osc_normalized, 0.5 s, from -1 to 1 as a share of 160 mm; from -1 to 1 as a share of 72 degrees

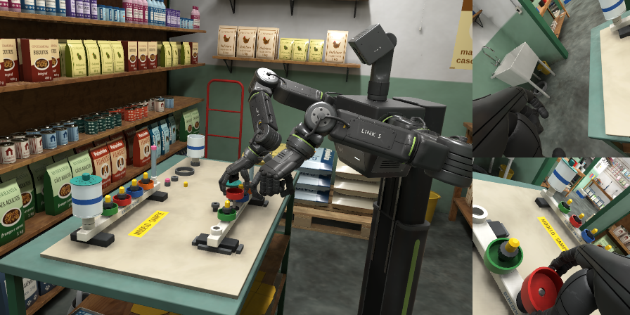R 512 -1 126, -1 2 -100, 99 -16 -1, 52, tips 12 8 105, 20 73 106, 6 72 105, -8 35 47, -18 35 43. L 531 407 264, 0 -1 -100, -98 -20 1, 28, tips 13 -11 90, 13 -68 92, 5 -37 62, -9 -34 55, -18 -33 50. Base. Camera 814 1207 598, -23 -93 -28, -97 23 5

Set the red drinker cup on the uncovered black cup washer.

[-0.002, 0.003, -0.079, 0.000, 0.000, 0.000, 0.07, 0.000, 0.000, 0.000, 0.000, 0.000, 0.000, 0.000, 0.000, 0.000, 0.000, 0.000, 0.000, 0.000, 0.000, 0.000, 0.000, 0.000, 0.000, 0.000, 0.000, 0.000, 0.29, 0.000, 0.000, 0.000, 0.000, 0.000, 0.000, 0.000, 0.000, 0.000, 0.000, 0.000, 0.000, 0.000, 0.000, 0.000, 0.000, 0.000, 0.000]
